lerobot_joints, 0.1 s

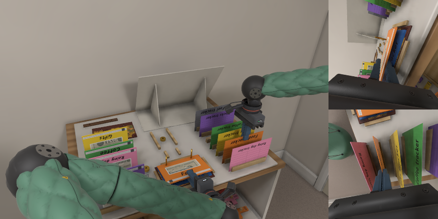R joints 119 47 -121 109 105 -75 -36, 745 -245 120, 0 0 -100, 100 1 0, 0. L joints 99 24 -125 128 2 -99 32, 706 6 41, 98 0 -17, -17 0 -98, 16. Torso joints 530. Base. Camera 151 321 702, 80 -31 -52, -37 -93 -1
{"right_j1.pos": 118.7, "right_j2.pos": 47.1, "right_j3.pos": -121.2, "right_j4.pos": 108.8, "right_j5.pos": 105.0, "right_j6.pos": -75.3, "right_j7.pos": -35.9, "right_grip.pos": 0, "left_j1.pos": 98.8, "left_j2.pos": 23.7, "left_j3.pos": -125.0, "left_j4.pos": 128.3, "left_j5.pos": 2.1, "left_j6.pos": -98.7, "left_j7.pos": 32.2, "left_grip.pos": 14, "t1.pos": 530.0, "forward.pos": 0.0, "left.pos": 0.0, "turn_left.pos": 0.0}

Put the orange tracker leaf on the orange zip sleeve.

{"right_j1.pos": 119.7, "right_j2.pos": 47.0, "right_j3.pos": -120.9, "right_j4.pos": 108.7, "right_j5.pos": 106.0, "right_j6.pos": -76.1, "right_j7.pos": -36.0, "right_grip.pos": 0, "left_j1.pos": 98.7, "left_j2.pos": 23.7, "left_j3.pos": -124.9, "left_j4.pos": 129.4, "left_j5.pos": 2.0, "left_j6.pos": -99.9, "left_j7.pos": 32.2, "left_grip.pos": 14, "t1.pos": 529.4, "forward.pos": 0.0, "left.pos": 0.0, "turn_left.pos": 0.0}
